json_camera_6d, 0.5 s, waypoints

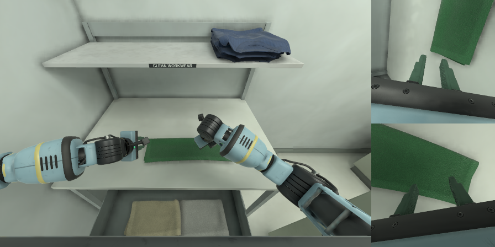R 103 98 660, 9 41 91, 85 -50 14, 60. L -203 87 611, 14 2 99, 3 100 -3, 28. Base. Head 0 43. Camera 1416, 0 -73 -68
{"right": {"position": [0.103, 0.098, 0.660], "rotation": [-0.517, -0.761, 0.392, 0.851, -0.504, 0.145], "gripper": 0.060}, "left": {"position": [-0.203, 0.087, 0.611], "rotation": [0.990, -0.037, -0.139, 0.034, 0.999, -0.027], "gripper": 0.028}, "base": [0.000, 0.000, 0.000], "head": [0.000, 0.749]}

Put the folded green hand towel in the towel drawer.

{"right": {"position": [0.061, 0.100, 0.684], "rotation": [-0.252, -0.825, 0.507, 0.966, -0.246, 0.081], "gripper": 0.066}, "left": {"position": [-0.203, 0.059, 0.611], "rotation": [0.990, -0.036, -0.139, 0.033, 0.999, -0.025], "gripper": 0.028}, "base": [0.000, 0.000, 0.000], "head": [0.000, 0.749]}
